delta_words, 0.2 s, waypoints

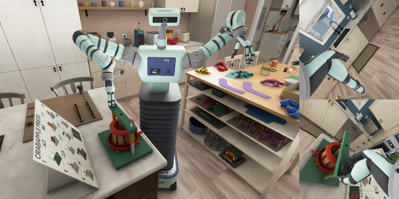R -195 429 735, -1 100 1, 17 1 -99, 42, tips 12 12 105, 18 66 106, 3 67 106. L 461 221 816, 0 100 0, -38 0 93, 81, tips 13 10 103, 18 -89 104, 3 -90 105. Base. Camera 644, 0 49 87, 100 -1 0

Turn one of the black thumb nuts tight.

R left 1 near 1 ccw 4 tipright 1 open 1t500500500i500500500m500500500 L right 0 cw 1 B500500500
